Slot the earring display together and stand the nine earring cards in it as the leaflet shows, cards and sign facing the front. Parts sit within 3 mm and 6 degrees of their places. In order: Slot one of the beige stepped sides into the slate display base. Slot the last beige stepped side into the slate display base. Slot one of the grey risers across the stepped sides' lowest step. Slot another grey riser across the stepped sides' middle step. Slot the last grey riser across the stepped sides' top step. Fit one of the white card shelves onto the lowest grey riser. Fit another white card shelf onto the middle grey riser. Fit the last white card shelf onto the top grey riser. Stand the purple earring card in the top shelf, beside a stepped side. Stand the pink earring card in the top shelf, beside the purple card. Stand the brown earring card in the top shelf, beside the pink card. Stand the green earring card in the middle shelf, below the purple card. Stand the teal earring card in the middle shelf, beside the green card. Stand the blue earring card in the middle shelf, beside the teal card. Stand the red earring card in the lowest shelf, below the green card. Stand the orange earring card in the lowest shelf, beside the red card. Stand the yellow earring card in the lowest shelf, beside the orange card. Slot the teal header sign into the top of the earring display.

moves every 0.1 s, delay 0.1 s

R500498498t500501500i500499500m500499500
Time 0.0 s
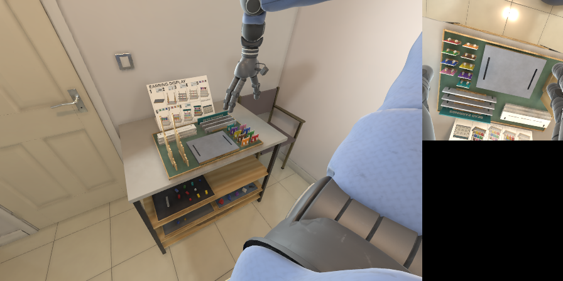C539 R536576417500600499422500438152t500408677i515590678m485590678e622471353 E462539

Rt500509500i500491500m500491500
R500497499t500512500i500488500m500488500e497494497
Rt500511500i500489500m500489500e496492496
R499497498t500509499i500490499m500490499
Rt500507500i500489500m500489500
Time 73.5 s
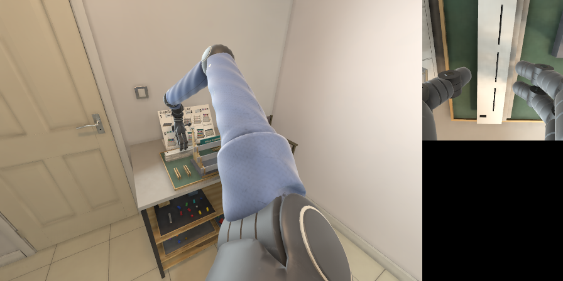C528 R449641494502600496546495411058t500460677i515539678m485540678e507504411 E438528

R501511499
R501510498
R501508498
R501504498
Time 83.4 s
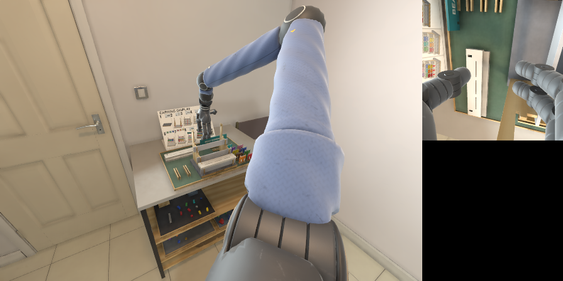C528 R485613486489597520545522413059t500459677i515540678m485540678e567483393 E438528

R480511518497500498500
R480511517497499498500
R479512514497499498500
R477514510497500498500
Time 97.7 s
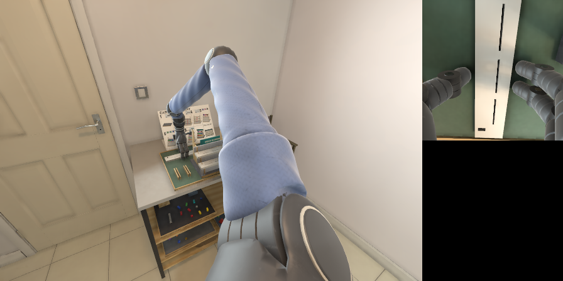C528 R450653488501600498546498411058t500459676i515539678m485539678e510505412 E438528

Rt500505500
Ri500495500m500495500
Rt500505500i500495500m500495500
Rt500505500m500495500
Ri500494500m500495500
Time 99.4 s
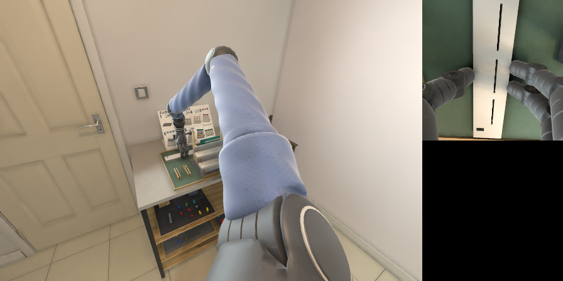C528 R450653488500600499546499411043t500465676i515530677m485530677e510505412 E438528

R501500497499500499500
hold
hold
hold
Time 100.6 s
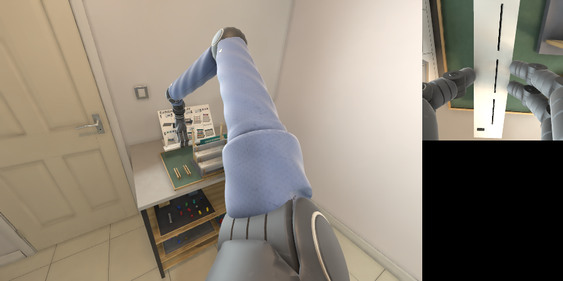C528 R452629488499600502546502411043t500466676i515531678m485531678e516493406 E438528

R512445497504500502500
R514446494504500501500
R518450490504500501500
R520455487505500502500e530477482
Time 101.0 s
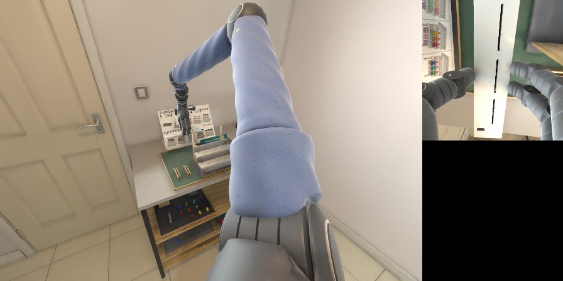C528 R457607487495600508546509412043t500466676i515531678m485531678e528479399 E438528

R525463484505500502500e532478480
R527470482504500502500e527476477
R528476481504500502500e528478477
R530482479505500502500e536486480
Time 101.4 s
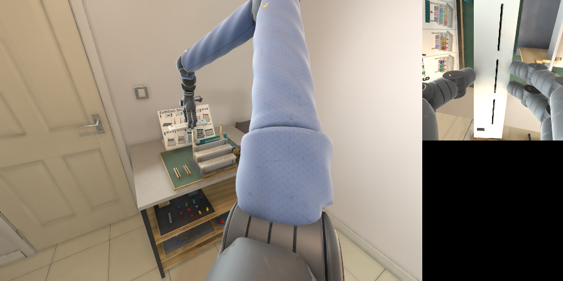C528 R467592481491598516545518413043t500466676i515531678m485531678e543467388 E438528

R533489477505500502500e543494482
R535495476505500503500e546499483
R537502476505500503500
R537509476505500502500
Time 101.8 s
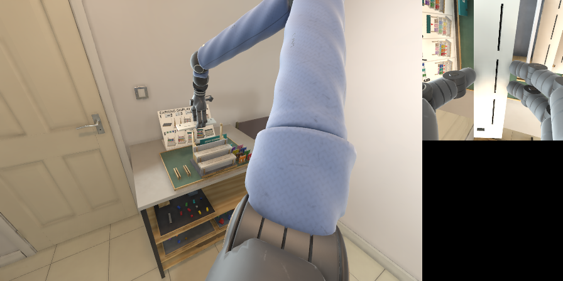C528 R482589472487596524544527415043t500466676i515531678m485531678e563462378 E438528

R537521481505500502500t500528490i500478493m500478493
R536532488506501503500
R530540496505501503500
R522541503504500502500e517523510
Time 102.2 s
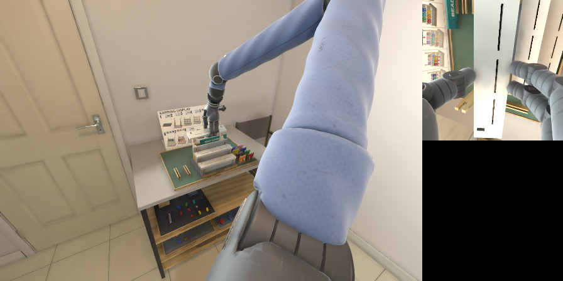C528 R497600466483593532542537417043t500466676i515531678m485531678e582466372 E438528

R511533506503500501500
R503522505
R500509502
hold
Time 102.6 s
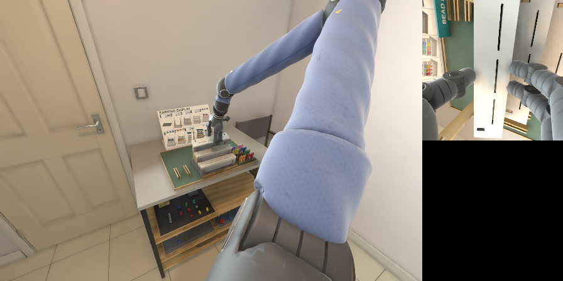C528 R501614468481592535542540418043t500466676i515531678m485531678e587474376 E438528

R501497498
hold
hold
R499501500
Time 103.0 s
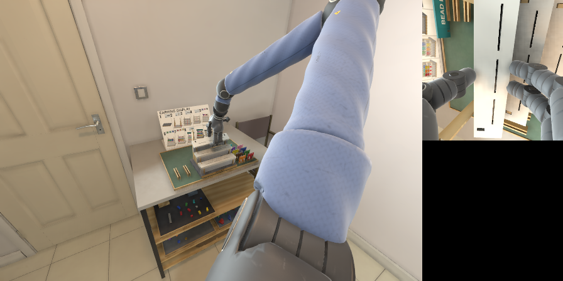C528 R501614469481592535542540418043t500466676i515531678m485531678e587474377 E438528

R498503500499499499500t500522493i500483495m500483495
Rt500508499i500494499m500494499
R499499499500500500500t500499500i500501500m500501500
Rt500498500i500502500m500502500
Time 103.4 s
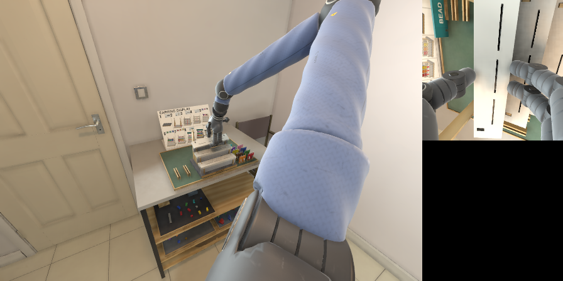C528 R500615469482592534543538418044t500465676i515532678m485531678e585475378 E438528

Ri500502500m500502500
hold
hold
hold
hold
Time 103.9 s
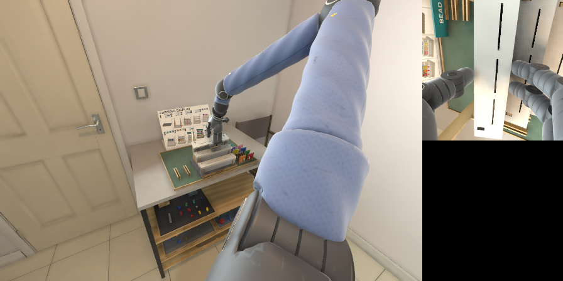C528 R500615469482592534543539418048t500463676i515534678m485534678e585475378 E438528

hold
R501498498505500503500
R502498497510500505500
R503498495510500505500t500501500
R503498494509500504500t500503500i500496500m500496500
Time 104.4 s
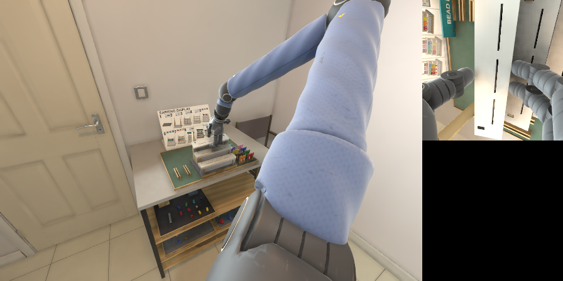C528 R500615469478588542541548422048t500464676i515534678m485534678e590476376 E438528

R502499494t500504500
R502500495502500501500t500504500i500496500m500496500
R501499498
Rt500510497i500492498m500492498
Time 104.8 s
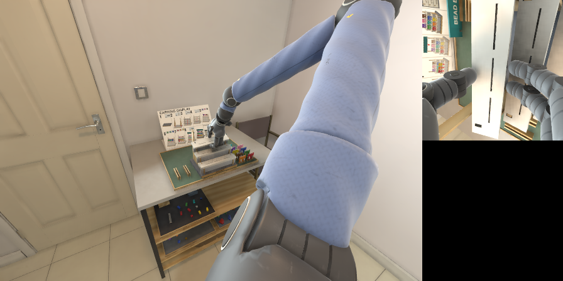C528 R501615467475584548539554425040t500468676i515530678m485530678e594476374 E438528

R500497501t500503500i500498500m500498500
R500497502t500499501i500501501m500501501
R501497503i500503501m500503501
R501497503
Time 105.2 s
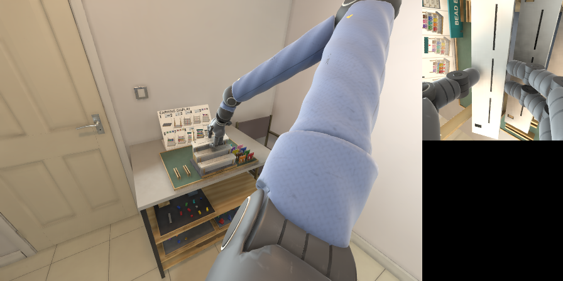C528 R501615468475584548539554425036t500470676i515528678m485529678e594477374 E438528

R500497503
R500497502
R500497502
R499497502
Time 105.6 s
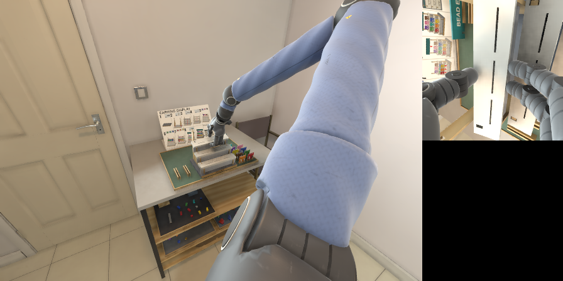C528 R501615470475584548539554425039t500469677i515530678m485530678e593477374 E438528

R499497500
hold
hold
hold
R503493494
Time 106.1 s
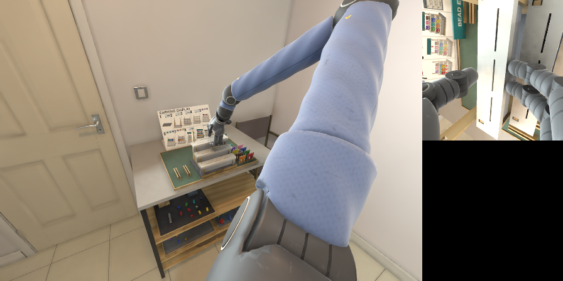C528 R501614471475584548539554425039t500469677i515530678m485530678e593477374 E438528

R506489490499501501500t500504500i500495500m500495500
R508489492496508505500t500512500i500487500m500487500
R509493497492516509500t500512500
R510495503490521511500t500502500i500498500m500498500
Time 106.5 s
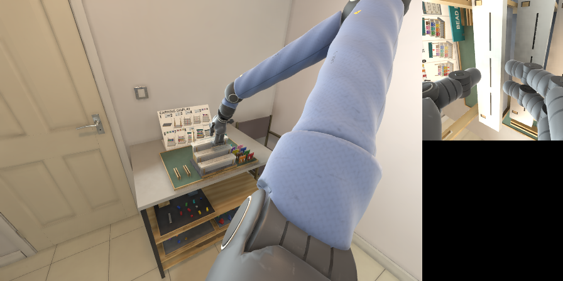C528 R503611468475585546530552420025t500476677i515523679m485523679e595475371 E438528

R513497505489524512500t500508497i500493498m500493498
R515496507488525512500t500504500i500496500m500496500
R518495507488525512500t500510497i500491498m500491498e508510502
R519494508488526511500t500517493i500486495m500486495e508510502
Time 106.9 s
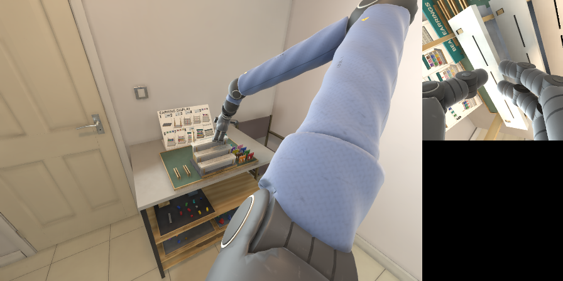C528 R509610471475588540490539408011t500483676i515516678m485516678e600479370 E438528

R520495508489526510500t500499501i500500501m500500501
R521496510489526510500i500504502m500504502
R522497511488526510500i500507503m500507503
R522497511488526509500
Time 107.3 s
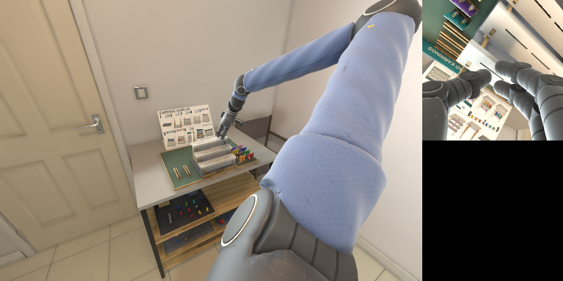C528 R518609476475591534449518416006t500485676i515513678m485514678e605483370 E438528

R521497511489527509500
R521497511489527508500
R522498510489527507500
R521500511489527507500
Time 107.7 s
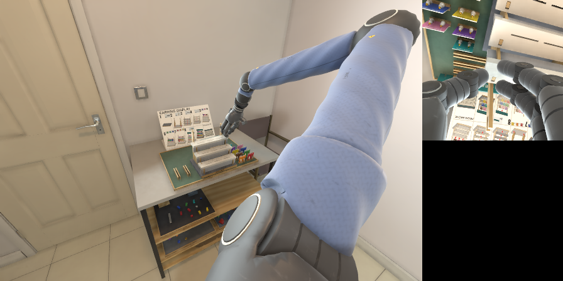C528 R527609481476593528419496442010t500483677i515515678m485515678e608489371 E438528

R519501511489527507500
R517502510489527506500
R515504510489527506500
R512506509489528505500
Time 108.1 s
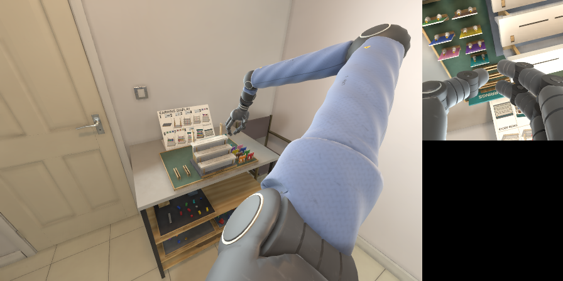C528 R535610486476595521404480482010t500483677i515515678m485515678e610495374 E438528

R510509508489528504500
R508512508489528504500
R506514508490527504500
R503516507490527503500
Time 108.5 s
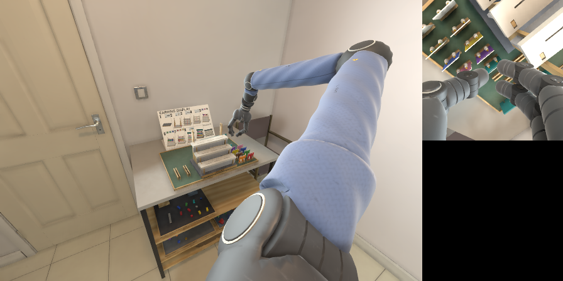C528 R539615490477596514407474527010t500483677i515515678m485515678e609504380 E438528

R502519505489528503500
R501522504489528502500
R500523504489528502500
R498524504490528501500
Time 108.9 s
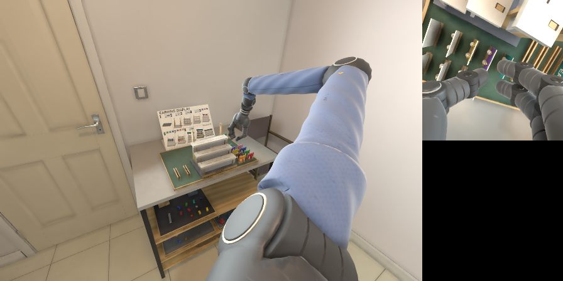C528 R540625493478597508429479567010t500483677i515515678m485515678e606514387 E438528

R497525503491527501500
R497522501494517500500
R497518500497507500500
R499509499
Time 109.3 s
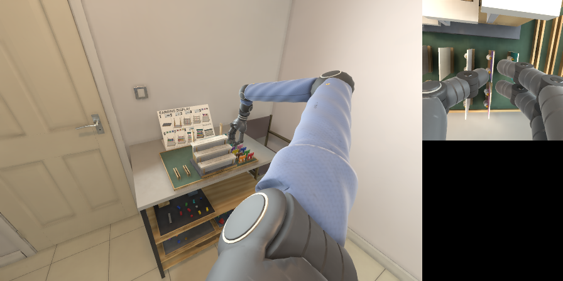C528 R538635494479598503454488588010t500483677i515515678m485515678e603524392 E438528

hold
hold
hold
R498502498
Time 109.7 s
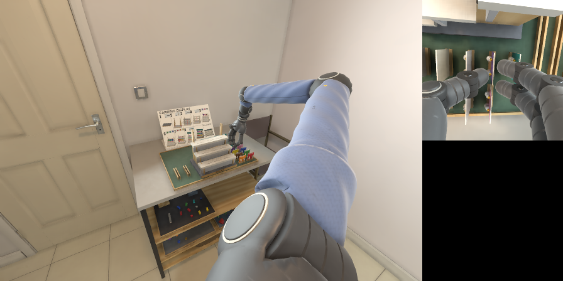C528 R538637494479598502454488588010t500483677i515515678m485515678e602525394 E438528

R497506498
R497508498
R498508498
R498508498
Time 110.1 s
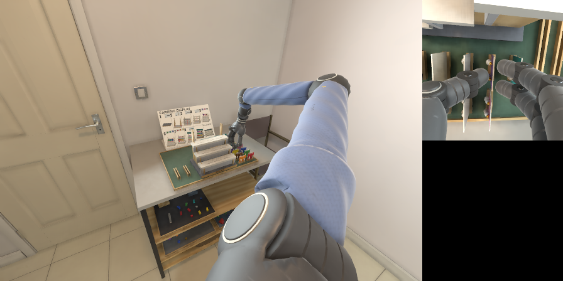C528 R537641494479598502454488588010t500483677i515515678m485515678e602526394 E438528

R499507499
R499503499
hold
Rt500504500i500496500m500496500
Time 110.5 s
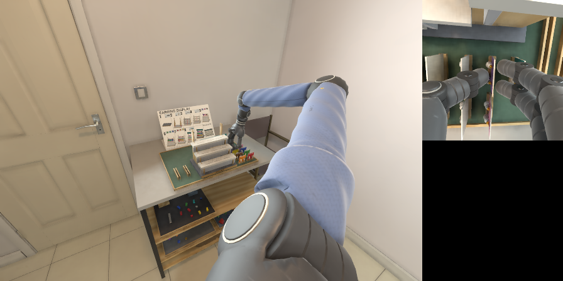C528 R536643494479598502454488588009t500483676i515515678m485515678e601528395 E438528

Rt500505500i500495500m500495500
Ri500495500m500495500
Rt500505500i500495500m500495500
Rt500502499i500498499m500498499
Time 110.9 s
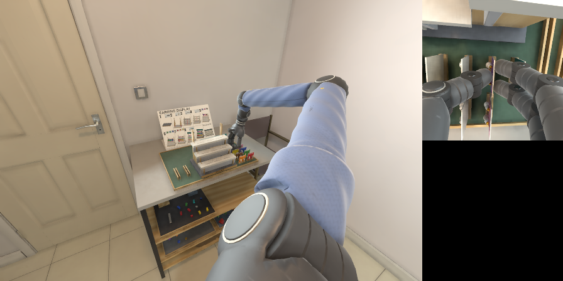C528 R536643494479598502454488588001t500488676i515511678m485511678e601528395 E438528

Rt500511495i500491496m500491496
Rt500521488i500483491m500483491
Rt500525485i500479489m500479489
Rt500524486i500480490m500480490
Ri500480490
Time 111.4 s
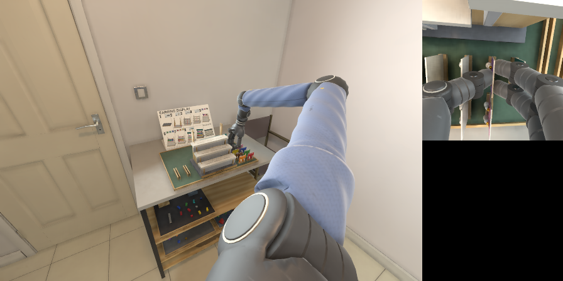C528 R536644494479598502454488588000t500491675i515509677m485509677e601528395 E438528

R501493498
R501486498
R501477497
R501469496501499500500
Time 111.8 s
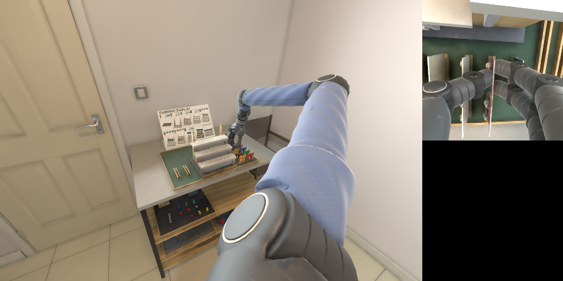C528 R536641494479598503454488588000t500491675i515509677m485509677e602527394 E438528

R501458494502499500500
R500450493502499499500
R500446492503498499500
R497448491503498499500
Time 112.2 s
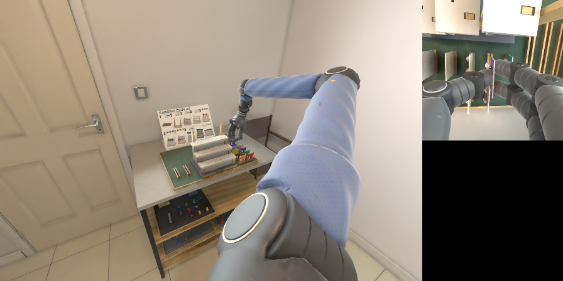C528 R537624492479598505453486587000t500491675i515509677m485509677e604520390 E438528

R493449489504498499500e502478490
R486454485504497499500e497468489
R475465480504497499500e496473491
R465476476504498499500e497488496
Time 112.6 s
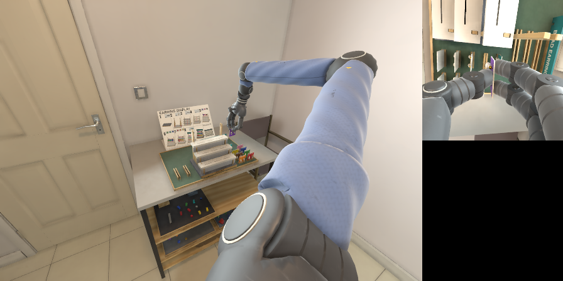C528 R533603488481598511450481584000t500491675i515509677m485509677e606508384 E438528

R458488475503498500500e498501502
R455495475503498500500
R453499475503498500500
R452501475503498499500
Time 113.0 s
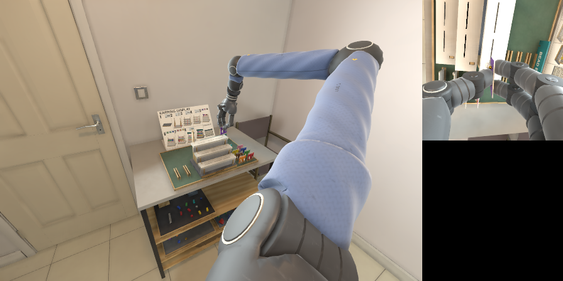C528 R516597478482597516447477582000t500491675i515509677m485509677e605504383 E438528

R452502476503498499500
R454503477503498500500
R460503480503498500500
R468503484503498499500
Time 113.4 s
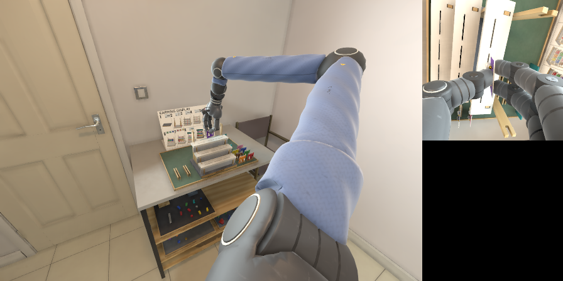C528 R496599468484597520444474579000t500491675i515509677m485509677e600508389 E438528

R481506490e490503508
R492509495500499501500e495497502
R498505497500499501500
R500500498
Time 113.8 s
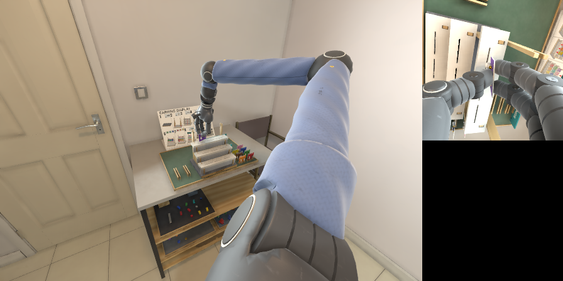C528 R487602464484596522442473577000t500491675i515509677m485509677e596509393 E438528

hold
hold
R501500499e497497500
R501502499e495492499
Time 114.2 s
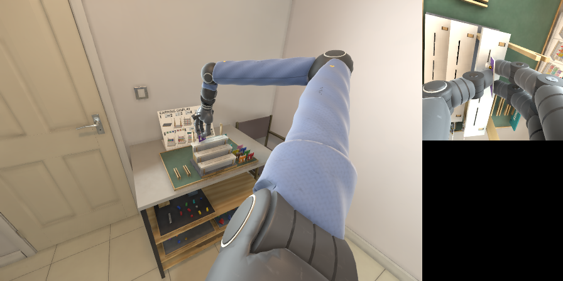C528 R486603464484596522442472577000t500491675i515509677m485509677e596509393 E438528

R501501498499500499500e494491500
R500499498e492491501
R497499498498500498500e489495505
R496499497496500498500e485500509
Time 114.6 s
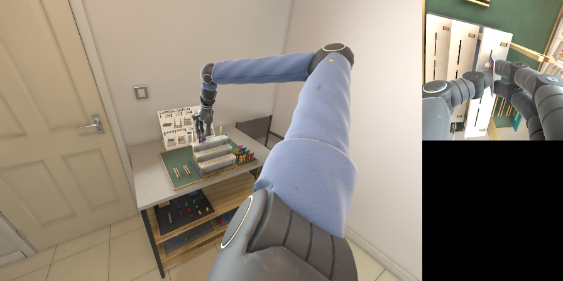C528 R487604464485596521442474577000t500491675i515509677m485509677e593504392 E438528

R495500496496501498500e485498508
R496499496496503497500e483492506
R495499494497505498500e483489504
R495499494498507499500e487491503
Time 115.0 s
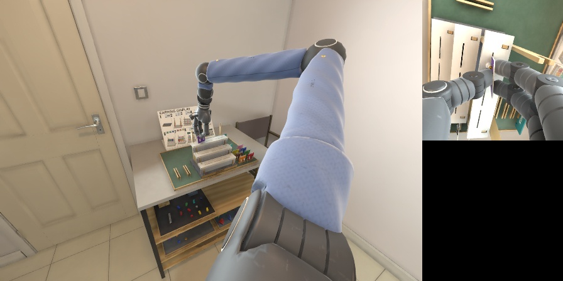C528 R485604462489598516443481580000t500491675i515509677m485509677e587501394 E438528

R495500494501508501500e496499502
R495500495504507502500
R498499497503504502500
R500498498
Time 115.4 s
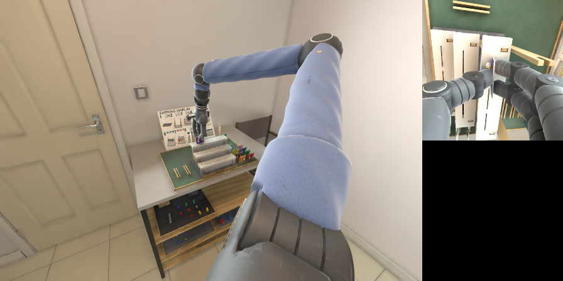C528 R483605461490598518452479585000t500491675i515509677m485509677e585499394 E438528

hold
hold
hold
R502499500500500504500
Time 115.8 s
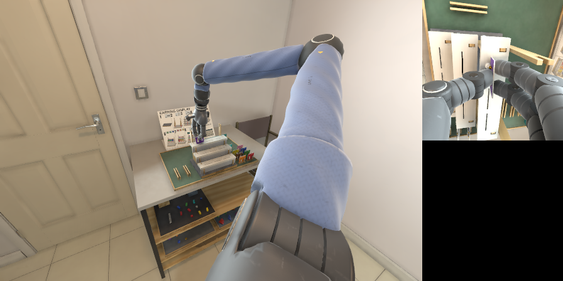C528 R482605461490598519453478586000t500491675i515509677m485509677e586499394 E438528

R504500502499500508500
R507501503499499510500
R508502504499499510500
R508502505500499508500
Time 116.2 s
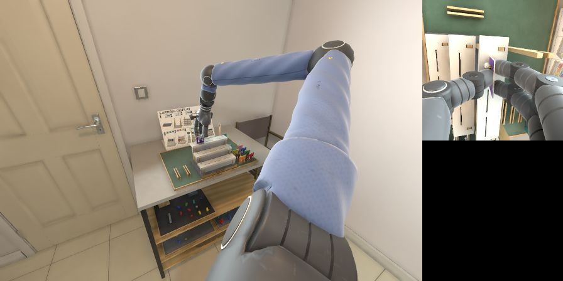C528 R484606462479596518455475586000t500491675i515509677m485509677e593503392 E438528

R507502505501499506500
R504500502
R502499500
R501499499500500501500
